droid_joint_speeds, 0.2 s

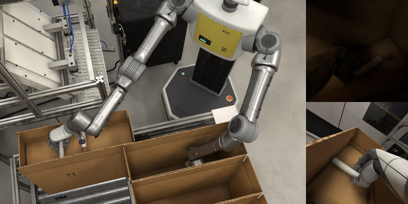R joints 67 14 3 26 -20 -59 58, 914 -374 897, 18 -2 -98, 69 -71 14, 16, tips 16 32 134, 25 64 135, 7 64 135, -11 63 132. L joints 74 27 -127 68 120 -33 -85, 606 240 562, 23 40 -89, 51 73 45, 20, tips 15 -30 134, 25 -67 136, 6 -66 135, -11 -64 131. Torso joints 686. Camera 1050 198 2368, -35 -20 -91, -52 85 1

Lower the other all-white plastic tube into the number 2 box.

[0.00, 0.00, 0.00, 0.00, 0.00, 0.00, 0.00, 0.98, 0.000, 0.000, 0.000, 0.000, 0.000, 0.000, 0.000, 0.000, 0.000, 0.000, 0.000, 0.000, 0.00, 0.00, 0.00, 0.00, 0.00, 0.00, 0.00, 0.70, -0.005, 0.027, 0.001, 0.000, -0.029, 0.000, 0.000, -0.029, 0.000, 0.000, -0.035, 0.000, 0.000]
